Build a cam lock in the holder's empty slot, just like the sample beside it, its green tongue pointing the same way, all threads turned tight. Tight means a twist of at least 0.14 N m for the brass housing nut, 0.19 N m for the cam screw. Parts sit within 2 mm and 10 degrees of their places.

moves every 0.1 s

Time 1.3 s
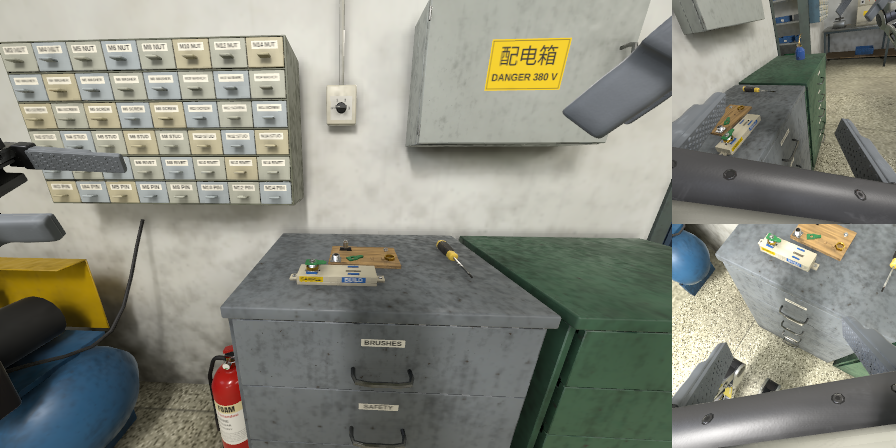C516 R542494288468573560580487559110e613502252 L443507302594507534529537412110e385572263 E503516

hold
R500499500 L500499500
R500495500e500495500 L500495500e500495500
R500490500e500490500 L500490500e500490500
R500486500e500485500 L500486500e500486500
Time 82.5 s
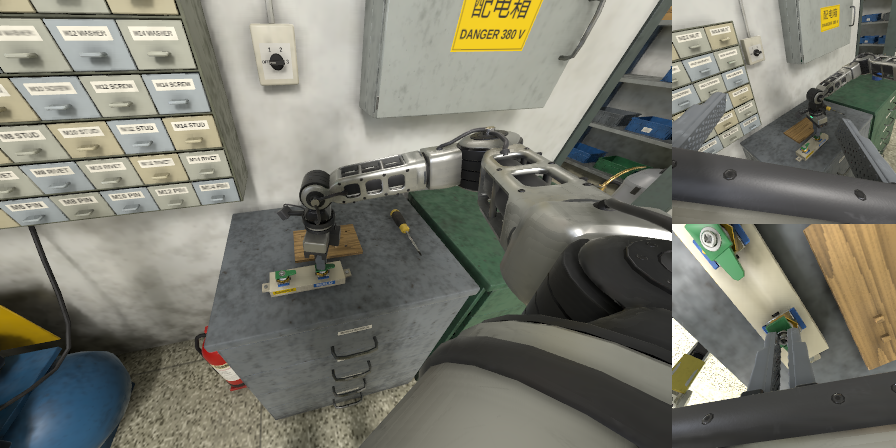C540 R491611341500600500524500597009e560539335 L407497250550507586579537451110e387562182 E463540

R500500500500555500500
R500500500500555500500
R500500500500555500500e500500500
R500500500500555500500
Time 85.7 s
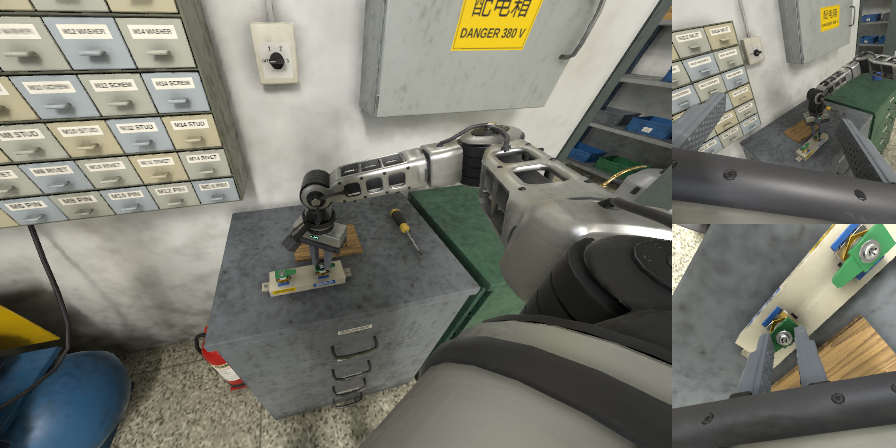C540 R491611341500600500404500529022e560537336 L407496250550507586579537451110e387561182 E463540

R500500500500445500500
R500500500500445500500e497495501
R500500500500449500500
R500500500500468500500
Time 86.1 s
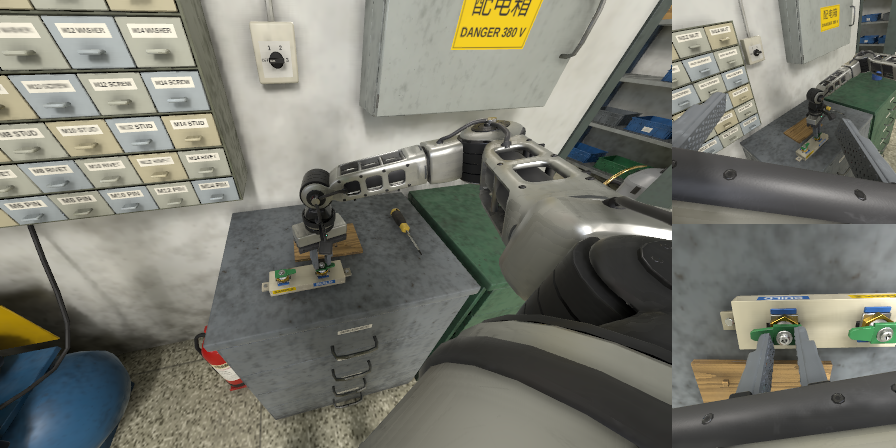C540 R491610341500600500413500450022e560535336 L407496250550507586579537451110e387561182 E463540

R500500500500488500500
hold
hold
R500500500500501500478
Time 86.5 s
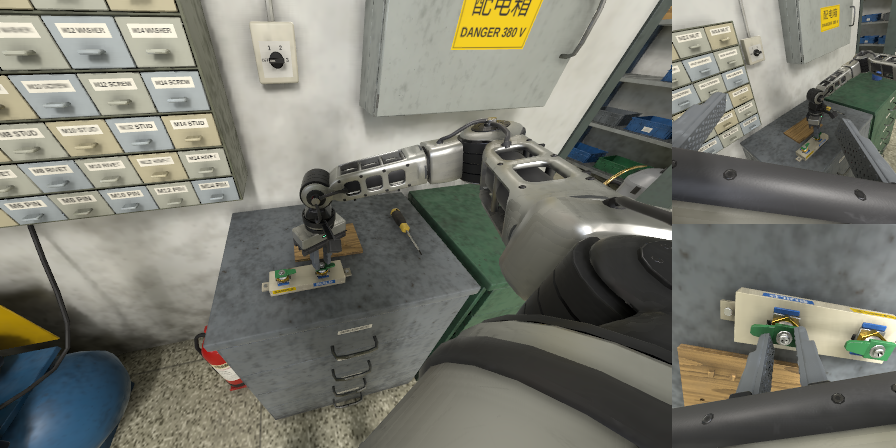C540 R491610341500600500419500441022e560536336 L407496250550507586579537451110e387561182 E463540

hold
hold
hold
R500500500500504500500
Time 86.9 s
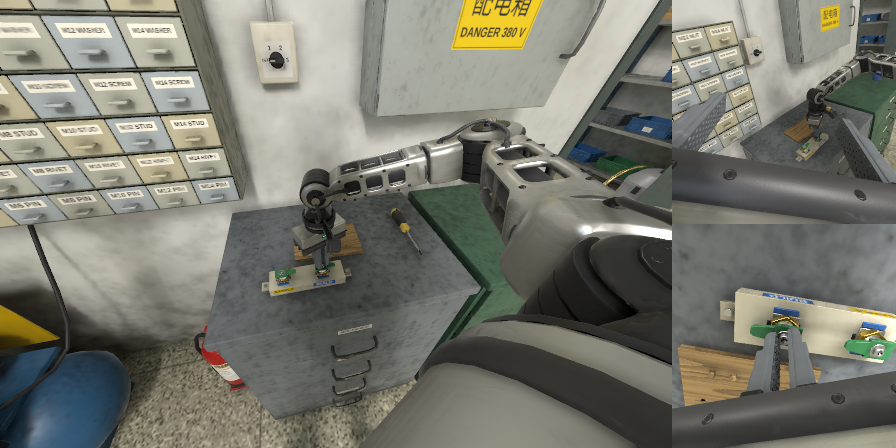C540 R491610341500600500419500442010e560536336 L407496250550507586579537451110e387561182 E463540

R500500500500523500500
R500500500500544500500
R500500500500553500500
R500500500500555500500
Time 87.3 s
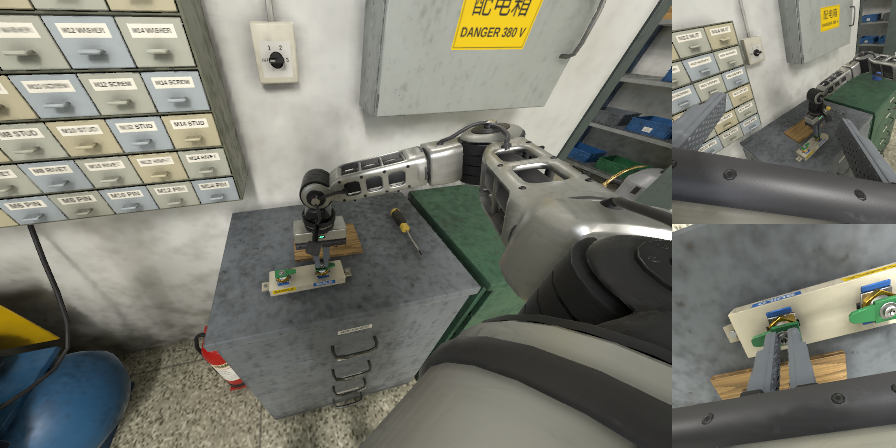C540 R491610341500600500400500493010e560537336 L407496250550507586579537451110e387561182 E463540

R500500500500555500500
R500500500500555500500e499499500
R500500500500555500500
R500500500500555500500
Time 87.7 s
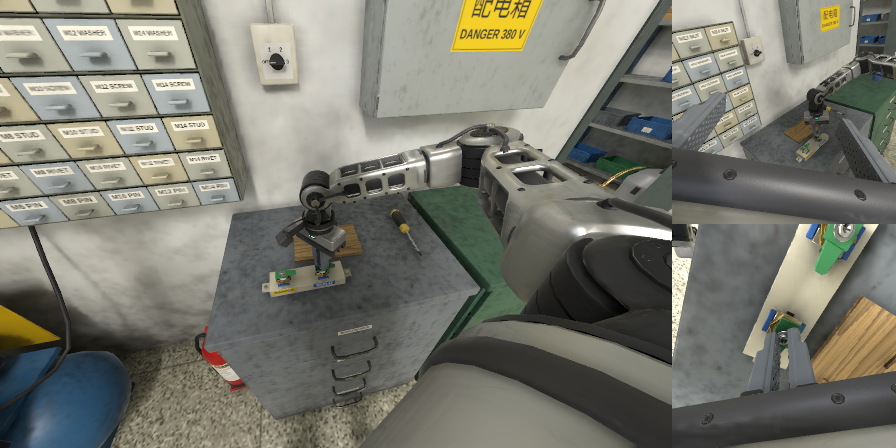C540 R491611341500600500428500569010e560538336 L407497249550507586579537451110e387562182 E463540

R500500500500555500500
R500500500500555500500
R500500500500556500500
R500500500500556500500e500499500
